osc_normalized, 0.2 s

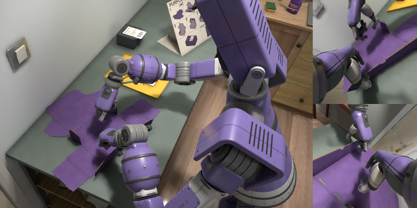R 510 -22 88, 5 0 -100, 12 99 1, 22, tips 17 21 107, 17 71 108, 6 44 74, -10 40 66. L 440 100 63, 6 10 -99, -94 34 -2, 20, tips 16 -21 106, 17 -69 107, 6 -43 74, -10 -41 66. Base. Camera 154 612 994, 16 -64 -75, -94 -33 8

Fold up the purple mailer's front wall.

[0.003, -0.003, -0.001, 0.000, 0.000, 0.000, 0.63, -0.003, -0.009, 0.000, 0.001, -0.006, 0.000, 0.000, 0.000, 0.000, 0.000, 0.000, 0.000, 0.000, 0.000, 0.000, 0.007, -0.001, 0.000, 1.00, 0.005, -0.057, -0.015, 0.011, 0.053, -0.022, 0.004, 0.000, -0.010, 0.000, 0.000, -0.009, 0.000, 0.000, 0.000]
